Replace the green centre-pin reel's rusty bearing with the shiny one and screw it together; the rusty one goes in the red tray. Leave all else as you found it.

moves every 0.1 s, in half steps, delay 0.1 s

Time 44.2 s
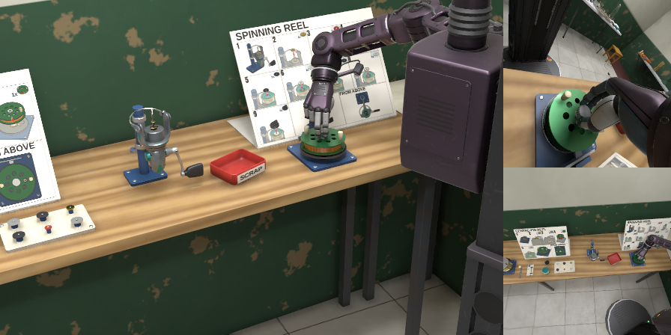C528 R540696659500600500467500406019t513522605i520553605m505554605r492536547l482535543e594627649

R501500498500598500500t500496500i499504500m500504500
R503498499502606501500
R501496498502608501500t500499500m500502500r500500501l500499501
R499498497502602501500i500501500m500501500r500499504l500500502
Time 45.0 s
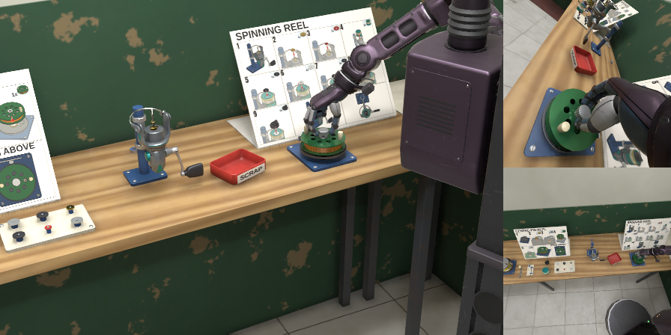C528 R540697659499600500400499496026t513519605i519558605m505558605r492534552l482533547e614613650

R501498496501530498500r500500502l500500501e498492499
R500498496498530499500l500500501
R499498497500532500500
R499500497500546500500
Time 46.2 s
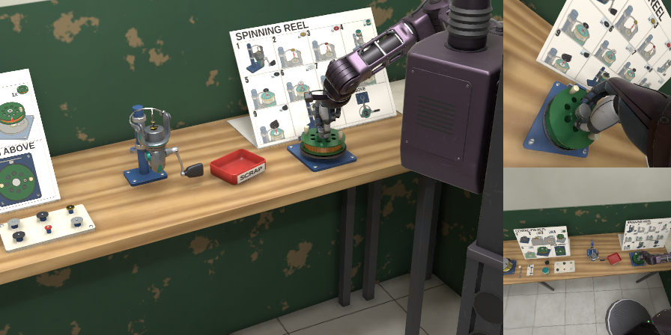C528 R540697659499600499492500600026t513520605i519559606m505558605r492534555l482533549e605624650

R500496500501612496500e367422462
R501494503501612496500e384440456
R500494500501606498500e407470458
R499496497501588498500e430488465
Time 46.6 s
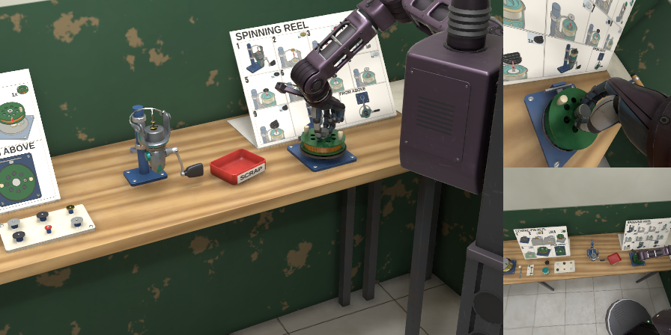C528 R540697659500600500564500577026t513520605i519559606m505558605r492534555l482533549e579612644

R497496497500552500500
hold
hold
Rt500504500i500495500m500497500
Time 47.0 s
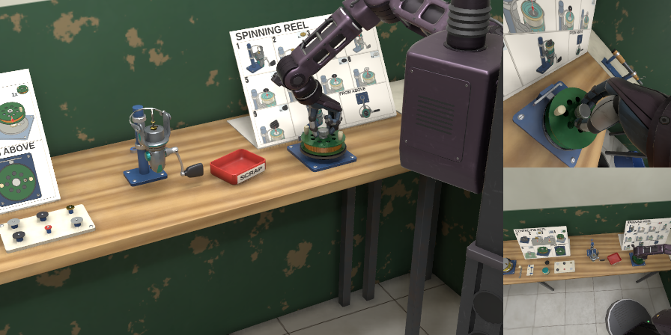C528 R540697659500600500585500553026t513520605i519559606m505558605r492534555l482533549e571610640

Rt500507500i500493500m500495500
Ri500492500m500495500
Rt500501500i500497499m500494500
Rt500508498i500493498m500497499
Rt501517494i499490496m500494496r500500498l500500498
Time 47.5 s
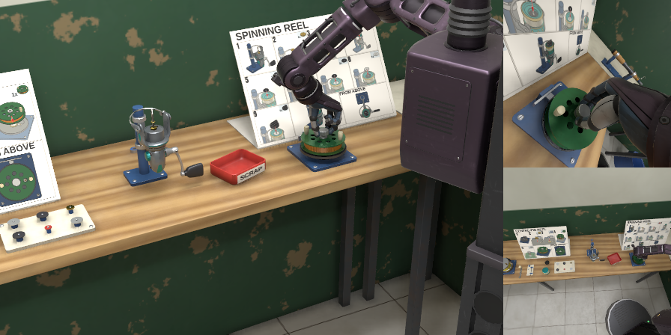C528 R540696659500600500585500553020t513522605i520555606m505554606r492534555l482533549e571610640

Rt503525490i498486495m500490494l501500498
R501498498500474500500t503520493i498488496m500492496r500500497
R500498500500436500500t503516495i498489497m500493498l501501498e516472504
R500498500502404501500r500500498l500500498
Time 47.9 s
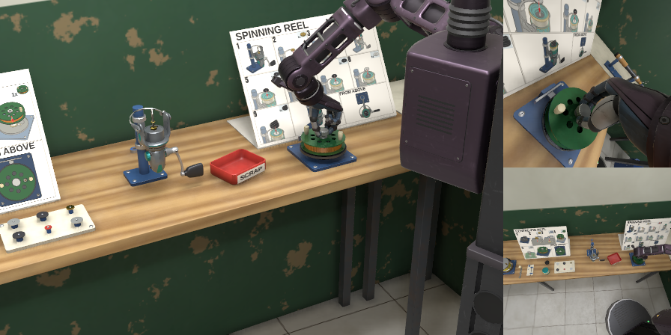C528 R540697659500600500578500563017t512524604i521554606m506554605r492534553l483533547e571610640

R500498500502390501500t503519493i498488496m499492497r500500498l500500498
R501498498500386500500t504522492i498487495m499491496r500500498l500500498e582494533
R499498497498386499500t504524491r500500498e615526546
R499498497499384502500r500500498l500501498e641550545
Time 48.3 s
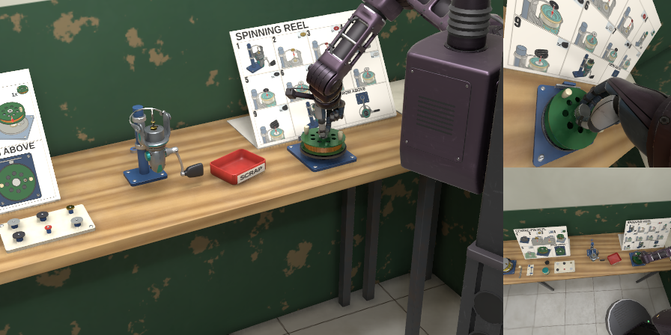C528 R540697659500600500512500599017t513524604i521554606m505553605r492534550l482534545e581604643

R497498497499384502500i497486495r500501498e640554532
R497498497501384503500t503520493i497487496m500493497e633554516
R499498497502384501500t503522492i497486495m500492496l500501499e616552504
R500498496502394501500r499501499e587536497
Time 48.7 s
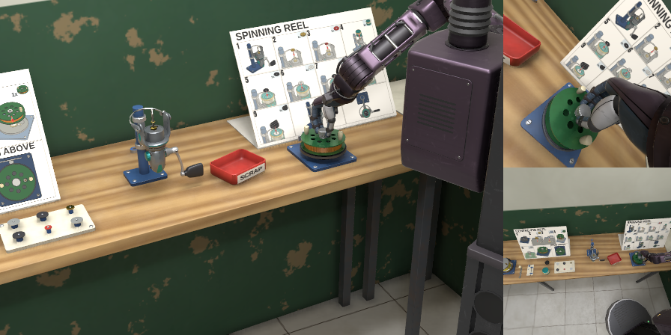C528 R540697659500600500436500577017t513524604i520554606m504553605r492535548l482534543e608614650

R500500496500406500500
R498500493497416501500
R500498496499434502500e468446499
R499498497501456503500e475466499
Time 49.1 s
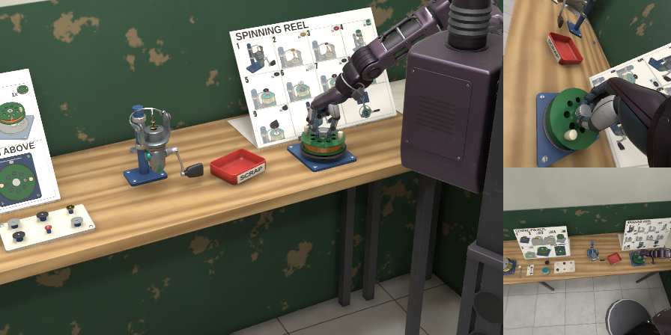C528 R540697659500600499403500523017t511524604i519554606m504554604r491535547l482535543e617615650

R499498497502468501500
R499498497501468498500
R499498497499468497500
R500498496498466499500t503521493i499487496m500494498r500501499e525554501
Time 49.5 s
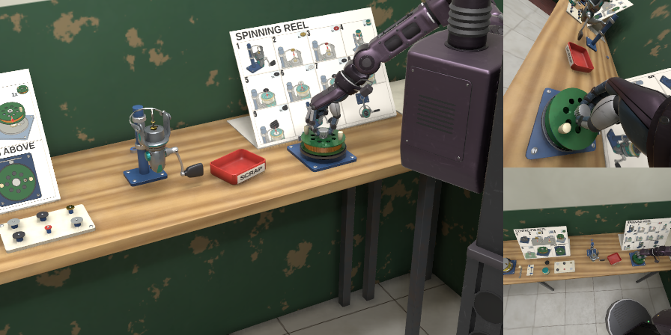C528 R540697659500600500400500496017t513524604i519554606m504553604r491535547l482535543e616616650

R500498496500466500500t502517495i499489497m501496499
R500498496502448501500
R500498496500420500500t502520493i499487496m500494498e481560499
R500500496500398500500t502522492m500492497
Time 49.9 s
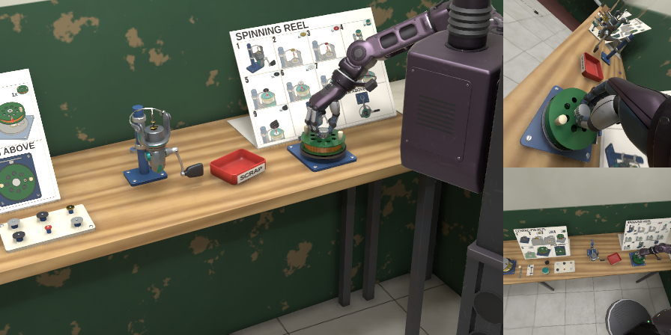C528 R540696659500600500405500468017t513524605i519554606m505553605r491536547l482535543e617622650

R500500496500388500500t503523491i498486495e422538498
R500498496500400500500e412516496
R500498496500422500500
R501498496500442500500e438504494
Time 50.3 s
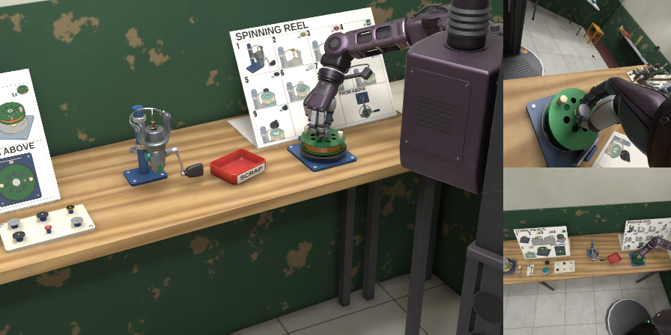C528 R539697659499600499450499414017t513524604i520554606m505553605r491536547l482535543e604631650

R502500494501450498500e439484492
R502498494503460499500e445470494
R501498496
hold
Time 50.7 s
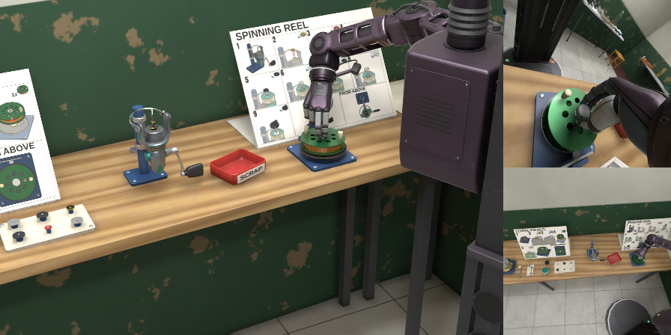C528 R539697659499600499479498402017t514523604i520553606m505552605r491536547l482535543e591628648

hold
R503498497501512496500t502518494i499490497m500495498
R503496497501528496500t500506498i500497499m500498499
R503496499503556499500t500499500i500501500m500501500
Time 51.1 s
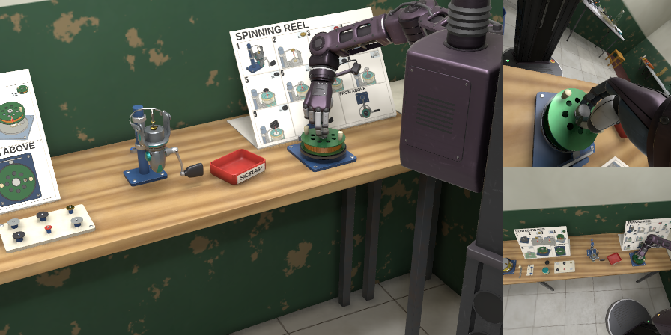C528 R539697659500600499474499403017t513523604i520553606m506552605r491536547l482535543e592628648

R503498499503582499500t501497500i499504500m500503500
R503498499502600501500t502497500i499505500m500504500
R503498499502608501500
R501498498502608501500i500502500
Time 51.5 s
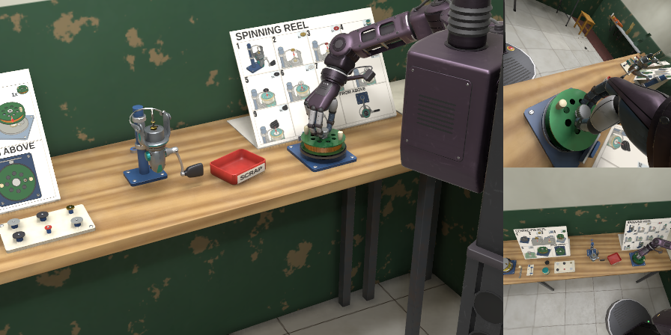C528 R540697659500600500426500432025t513519604i519558606m506557605r491536547l482535543e606625650

R501498498500604500500
R499496497499582502500m500501500r500499501l500499501e510436497
R500496496501554503500t499501500
R501498498502538501500r500498505l500498504e480448497
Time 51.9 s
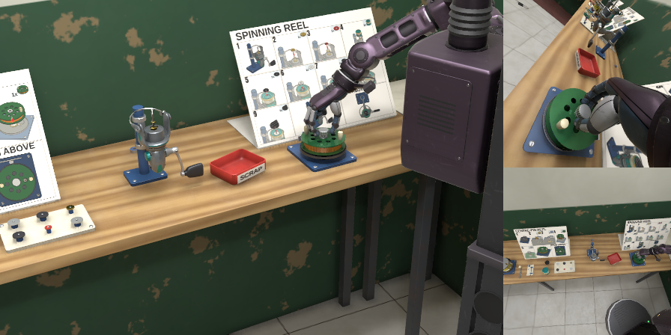C528 R540696659500600499400500490027t514519604i519559606m506558605r491536547l482535543e615616650

R501498496500532500500i501500500r500499503e494478498
R501500496500530500500r500501504l501499505e504498500
R501500496500532500500r500500504
R499498497500532500500r500499504l501500503
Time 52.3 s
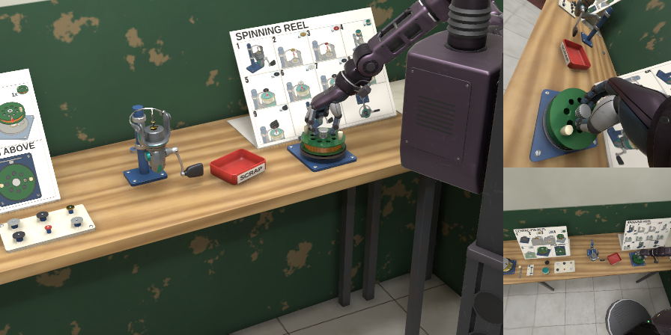C528 R540696659500600500401500513026t513520604i520559606m506558605r492535552l482533548e613610650

R499500497500548500500
R499500497500572500500l500500501
R499496502502594501500
R497496501502606501500
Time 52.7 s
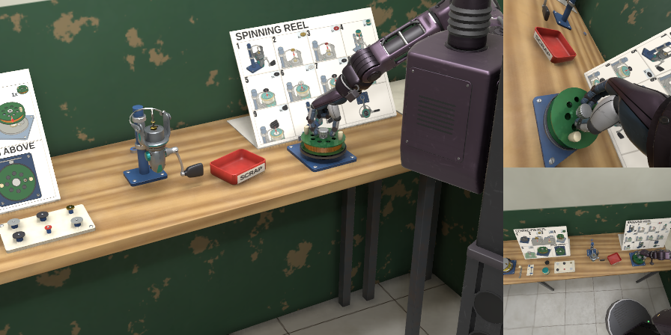C528 R540697659500600499414501551026t513520604i520559606m506558605r492534555l482533550e619618650

R496498499502610501500
R499500497502612501500e422514502
R500500496500612500500e396480499
R498502495499610497500
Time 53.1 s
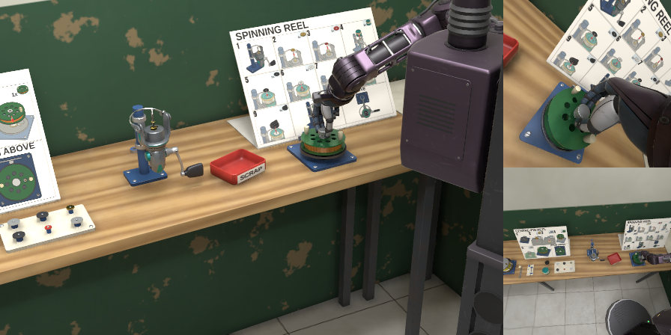C528 R540696659499600500474500597026t513520604i520559606m506558605r492534555l482533550e610625651

R499500497501612496500
R501496498501612496500e365428461
R500492500503612497500e382446455
R500494500501604498500e409474459
